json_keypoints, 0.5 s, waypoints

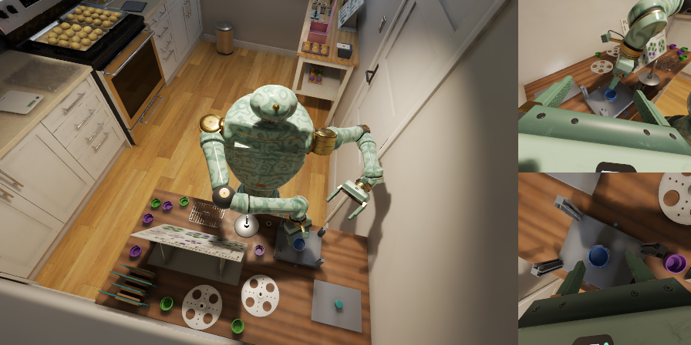R 414 188 119, 29 20 -94, 52 -86 -2, 73. L 312 337 259, 66 -66 -34, -75 -61 -27, 110. Base. Camera 786 -34 1164, -56 2 -83, -8 99 7
{"right": {"points": [379.0, 163.9, 231.0, 389.9, 227.9, 119.9, 438.1, 148.0, 117.8]}, "left": {"points": [232.3, 416.4, 300.3, 263.4, 297.1, 241.9, 360.5, 376.2, 276.3]}, "base": [0.0, 0.0, 0.000]}

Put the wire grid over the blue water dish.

{"right": {"points": [375.0, -48.4, 276.1, 371.1, 31.0, 174.9, 443.3, -27.9, 168.9]}, "left": {"points": [232.5, 415.8, 300.6, 263.5, 296.5, 241.9, 360.7, 375.7, 276.5]}, "base": [0.1, 0.2, 0.000]}
